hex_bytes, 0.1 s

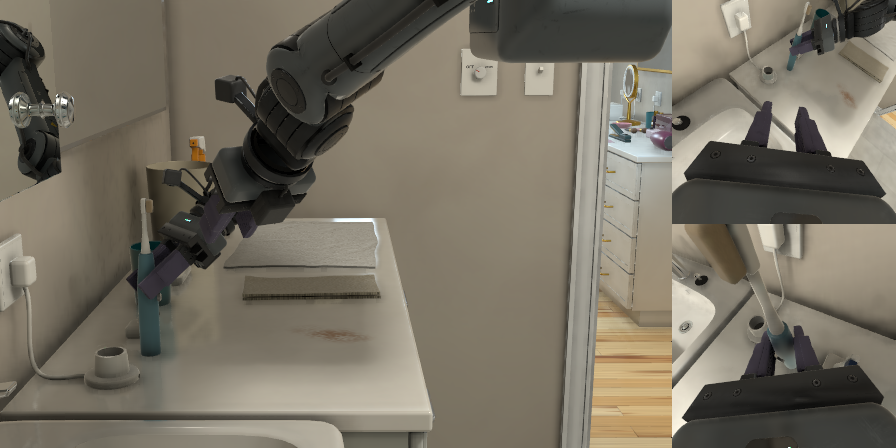R -274 340 1183, -65 58 -50, -61 -1 79, 28. L -118 198 922, -43 64 63, 82 0 57, 34. Base. Camera 446, 0 21 98, 100 1 0

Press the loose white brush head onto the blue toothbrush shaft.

8008008008008008004DC800800800800800800A2F800800800
